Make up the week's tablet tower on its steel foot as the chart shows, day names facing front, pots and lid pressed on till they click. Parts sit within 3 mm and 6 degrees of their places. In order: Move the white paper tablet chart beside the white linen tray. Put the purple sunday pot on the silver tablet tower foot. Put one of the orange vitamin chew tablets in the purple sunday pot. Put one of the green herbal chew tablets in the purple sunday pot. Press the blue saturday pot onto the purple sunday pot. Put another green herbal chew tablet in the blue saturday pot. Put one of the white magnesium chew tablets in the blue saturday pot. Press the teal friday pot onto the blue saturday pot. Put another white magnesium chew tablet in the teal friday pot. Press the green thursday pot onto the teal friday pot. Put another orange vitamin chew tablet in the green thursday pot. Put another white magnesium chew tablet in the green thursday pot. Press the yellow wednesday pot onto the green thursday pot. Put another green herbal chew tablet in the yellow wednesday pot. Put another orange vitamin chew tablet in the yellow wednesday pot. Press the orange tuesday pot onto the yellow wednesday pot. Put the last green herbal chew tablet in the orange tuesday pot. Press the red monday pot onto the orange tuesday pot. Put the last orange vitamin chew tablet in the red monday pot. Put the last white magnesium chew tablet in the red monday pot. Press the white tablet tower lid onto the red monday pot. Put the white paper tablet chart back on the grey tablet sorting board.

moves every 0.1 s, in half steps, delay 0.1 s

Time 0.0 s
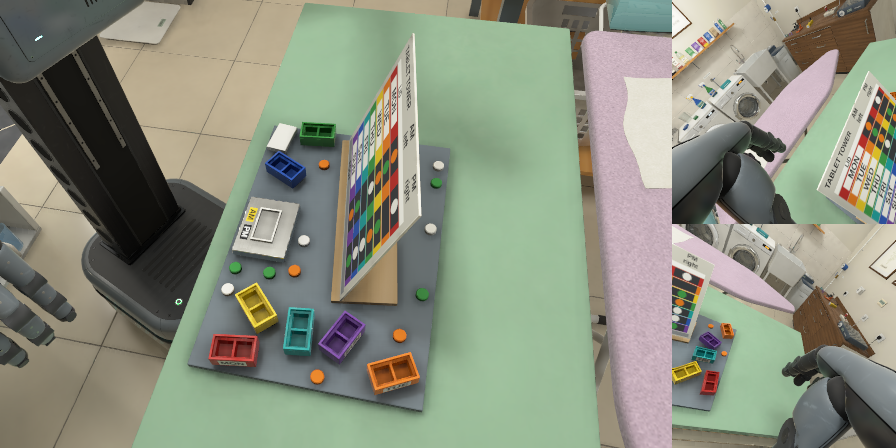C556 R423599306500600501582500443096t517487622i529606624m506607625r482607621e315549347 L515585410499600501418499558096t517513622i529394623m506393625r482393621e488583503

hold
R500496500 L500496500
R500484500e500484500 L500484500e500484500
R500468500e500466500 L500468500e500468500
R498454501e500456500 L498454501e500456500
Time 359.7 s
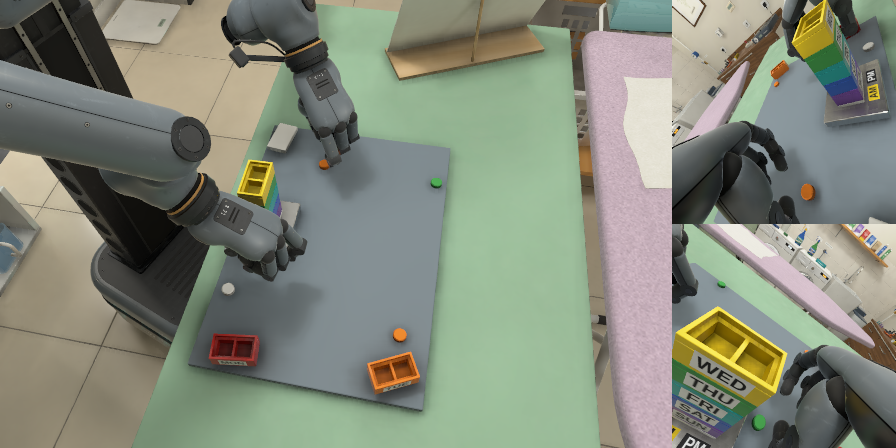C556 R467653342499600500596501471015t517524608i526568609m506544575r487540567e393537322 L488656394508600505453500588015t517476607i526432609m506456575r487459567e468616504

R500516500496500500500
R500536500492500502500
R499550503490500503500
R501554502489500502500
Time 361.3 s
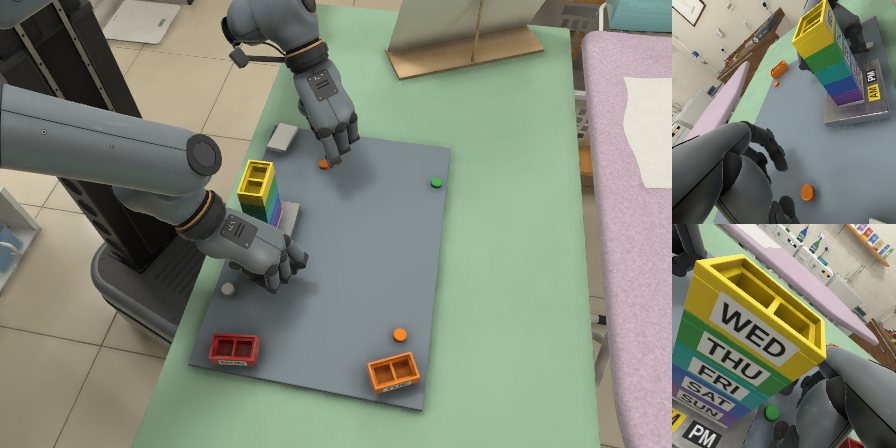C556 R467660342499600498596500471015t517524608i526568609m506544575r487540567e395544321 L488656394508600505453500588015t517476607i526432609m506456575r487459567e468616504

R500464500503500501500
R500482500
hold
hold
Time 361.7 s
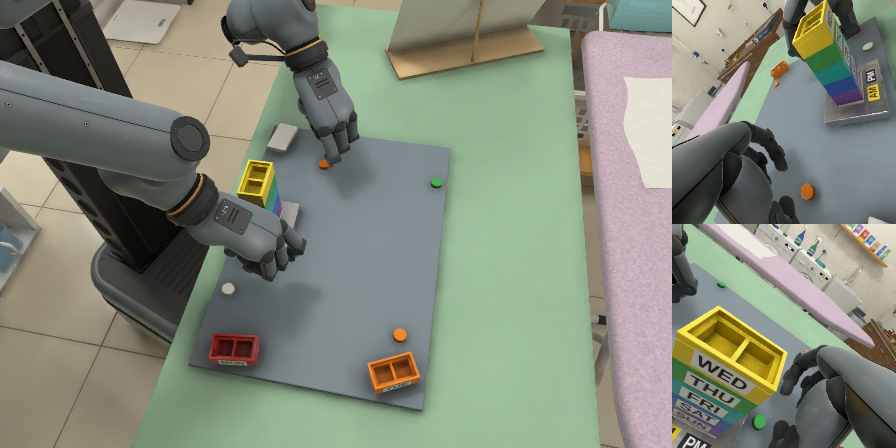C556 R467653342499600500596501471015t517524608i526568609m506544575r487540567e393537322 L488656394508600505453500588015t517476607i526432609m506456575r487459567e468616504

R500500500
R500502500
R501516502496500500500
R501534502491500501500
R500548500489500502500
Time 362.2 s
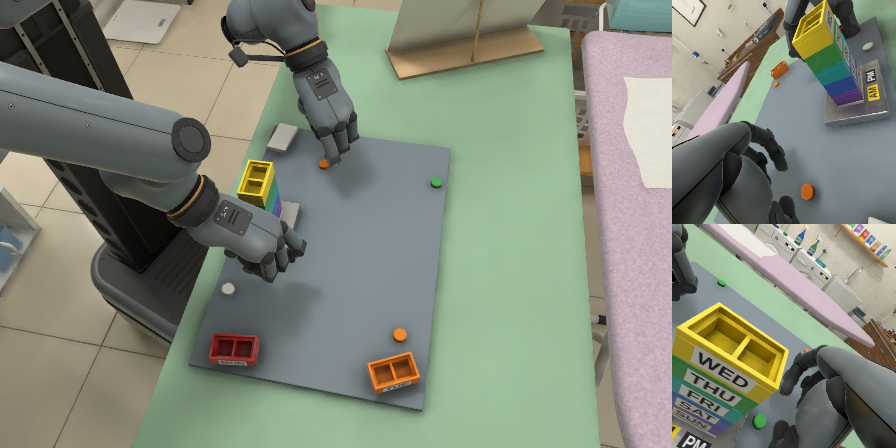C556 R467654342499600499596500471015t517524608i526568609m506544575r487540567e393538322 L488656394508600505453500588015t517476607i526432609m506456575r487459567e468616504

R500552500490500503500
R501542502492500502500
R501528502
R500518500497500499500
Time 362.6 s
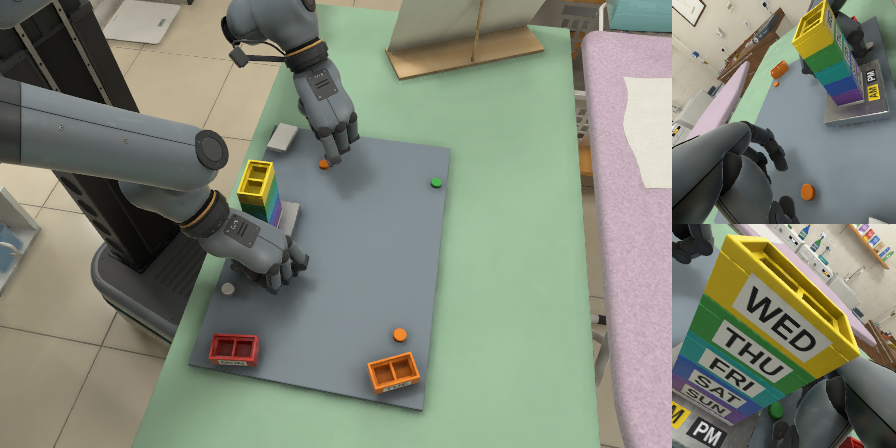C556 R467664342497600492596500471015t517524608i526568609m506544575r487540567e399546322 L488656394508600505453500588015t517476607i526432609m506456575r487459567e468616504

R497514499
hold
hold
hold
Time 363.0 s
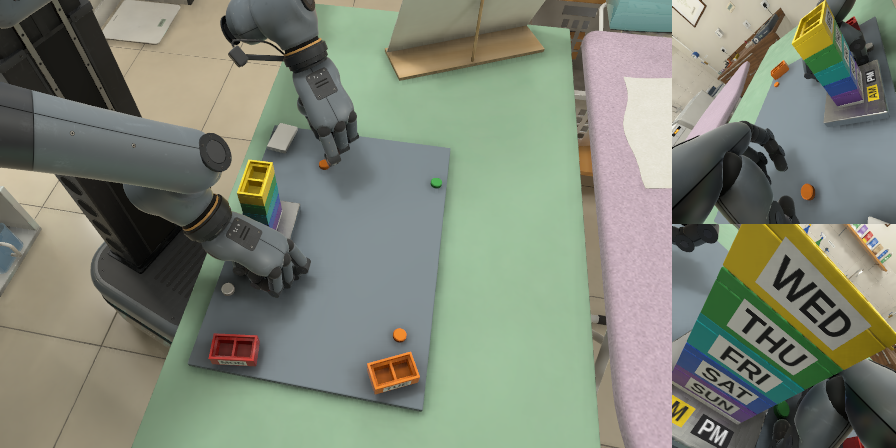C556 R467666342498600491596499471014t517525607i526568609m506544575r487540567e399548322 L488656395508600505453500588015t517476607i526432609m506456575r487459567e468616504

R497494499504500500500
R497476499511500498500
R501452497512500497500
R499438498511498498500
